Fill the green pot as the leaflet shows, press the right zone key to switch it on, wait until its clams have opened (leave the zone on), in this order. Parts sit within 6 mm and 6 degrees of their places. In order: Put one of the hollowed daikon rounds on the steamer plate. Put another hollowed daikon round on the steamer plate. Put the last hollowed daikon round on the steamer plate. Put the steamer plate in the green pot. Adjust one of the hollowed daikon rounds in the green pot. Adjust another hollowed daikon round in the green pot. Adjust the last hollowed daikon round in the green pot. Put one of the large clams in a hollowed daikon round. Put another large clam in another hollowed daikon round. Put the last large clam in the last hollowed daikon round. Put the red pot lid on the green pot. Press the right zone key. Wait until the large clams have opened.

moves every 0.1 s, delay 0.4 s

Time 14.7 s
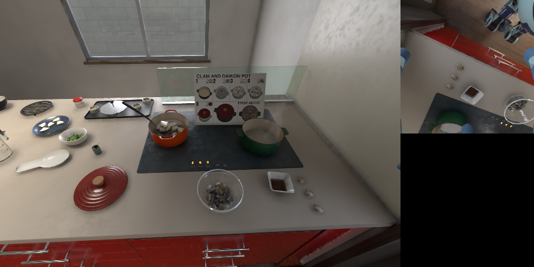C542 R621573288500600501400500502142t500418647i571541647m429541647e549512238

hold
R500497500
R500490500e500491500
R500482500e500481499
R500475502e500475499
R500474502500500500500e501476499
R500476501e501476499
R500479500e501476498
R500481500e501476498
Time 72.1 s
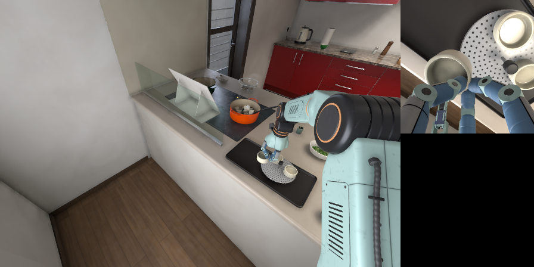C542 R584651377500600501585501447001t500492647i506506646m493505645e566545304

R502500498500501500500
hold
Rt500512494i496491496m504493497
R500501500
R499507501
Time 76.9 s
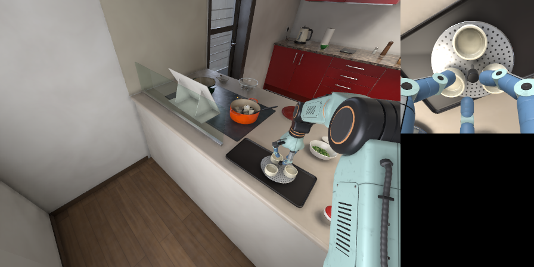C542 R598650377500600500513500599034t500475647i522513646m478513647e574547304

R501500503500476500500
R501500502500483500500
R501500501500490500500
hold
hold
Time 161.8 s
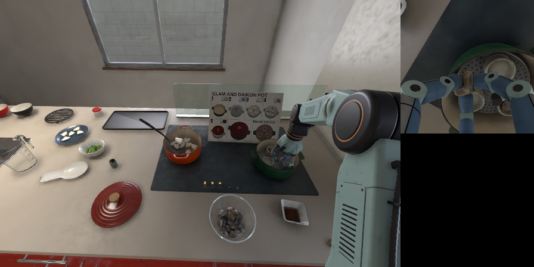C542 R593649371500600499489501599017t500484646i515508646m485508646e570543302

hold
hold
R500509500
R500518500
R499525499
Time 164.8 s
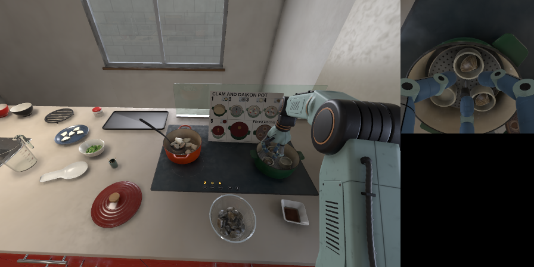C542 R587648383500600500487500599035t500474647i522513646m478513646e568550307

R520502451499506500500
R521504451499506500500
R521505452499506500500
R520507452499506500500
R520509452500506499500
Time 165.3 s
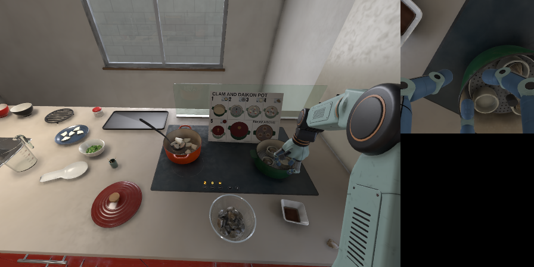C542 R595649364500600501495499600042t500471647i526515646m475515646e572537296

R520511452500506499500
R519513452499506500500
R520515453499506500500
R520517454499505500500
R519517454499505500500
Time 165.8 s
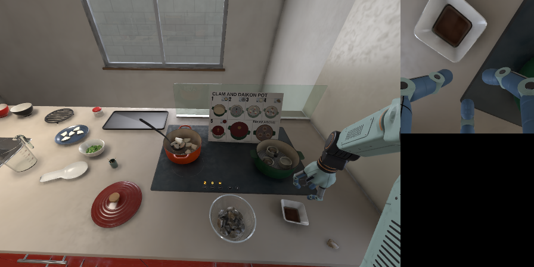C542 R608653335500600501508499600042t500471647i526515646m475515646e576529283

R517517457499505500500
R516515462500505499500
R512511472500504499500
R507507482
R503504491499501500500
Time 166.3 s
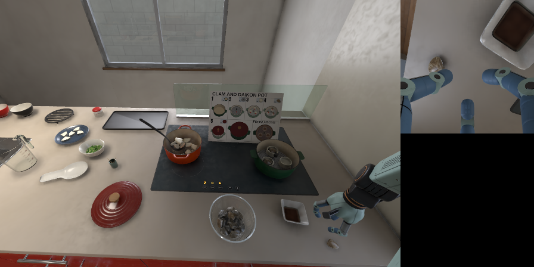C542 R619661309499600500518500598042t500471647i526515646m475515646e583527276

hold
hold
hold
R501507500500501500500
R501516500500503500500
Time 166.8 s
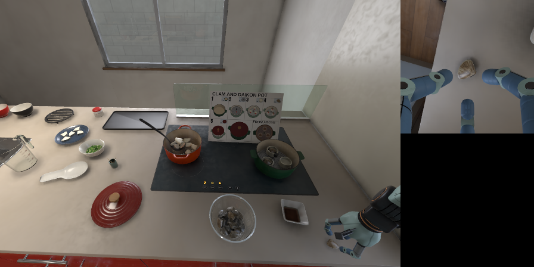C542 R623666298500600500523500597042t500471647i526515646m475515646e589528273

R500522500
R500524500
R500520499500501500500
R500514499
hold
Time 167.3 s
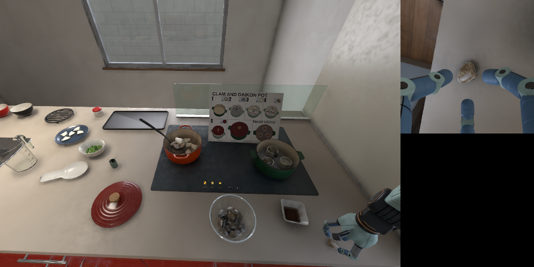C542 R623670298500600500525500597042t500471647i526515646m475515646e591530275

hold
R500501500i500500501
hold
Rm499500501
R500501501500498500500
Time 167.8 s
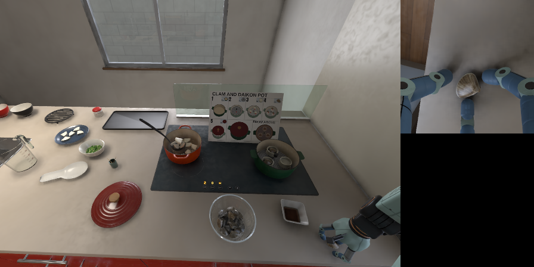C542 R624678298500600500526500597042t500471646i526515646m475515646e596535279

R501501501500497500500
hold
hold
hold
Rt500512500i490494500m510495500
hold
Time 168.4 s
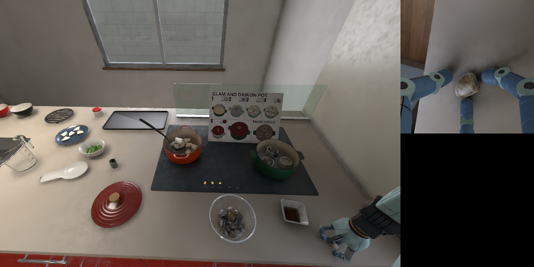C542 R624678298500600500524500597041t500471647i525514646m475514646e596535279

Rt500512500i489494500m511495500
Rt500502499i497499499m502499499
Rt500504498i494497497m505497497
Rt500505497i493496496m506496496
hold
Rt500505498m504497499
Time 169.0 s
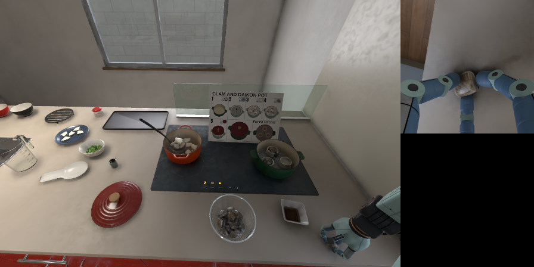C542 R624678298500600500524500597023t500482647i518510647m483510647e596535279

Ri496496498
hold
hold
R500492500
R500481502
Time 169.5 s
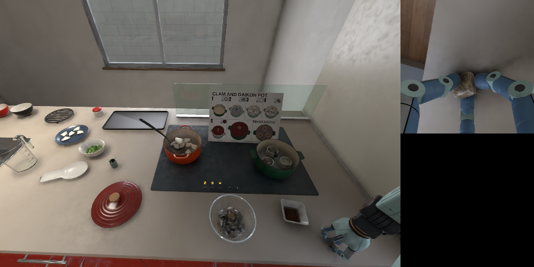C542 R624678298500600500524500597019t500482646i516509645m485509645e596535279

R499470507500499500500
R497465515500497500500
R496463527500496500500
R495464537500496500500t500506498i497496499m503496498
R493468544500495500500
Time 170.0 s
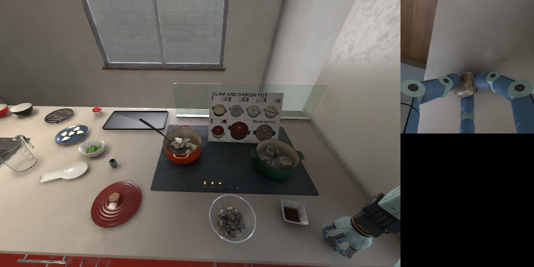C542 R624674299500600500524500597019t500482646i516509645m485509646e594533277

R492473547500494500500
R492480551500493500500
R492488553500493500500
R492495554501493501500t500505498m503497499
R491499555501493501500
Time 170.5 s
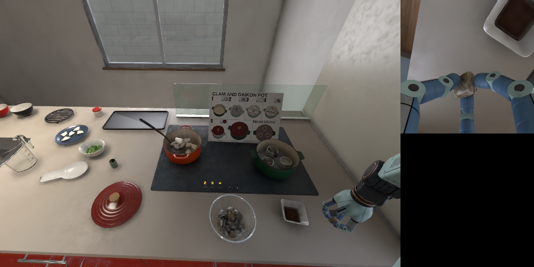C542 R621655314500600500517500599019t500482646i516509646m485508646e582526274

R491501555500493500500
R491501555500493500500i497496498m503497498
R491501555501493500500
R491501553501494500500
R492501551501494500500
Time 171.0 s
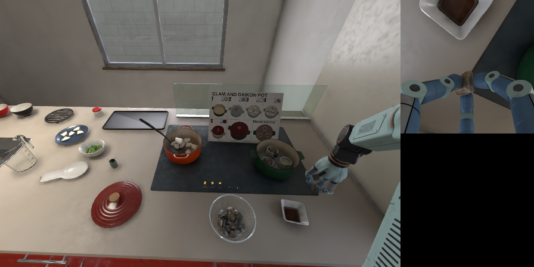C542 R616649343500600500504500600017t500484646i515508646m485508646e580532286

R493500546501494500500
R494500535501495500500
R496500523501497500500
R498500511
R500500503
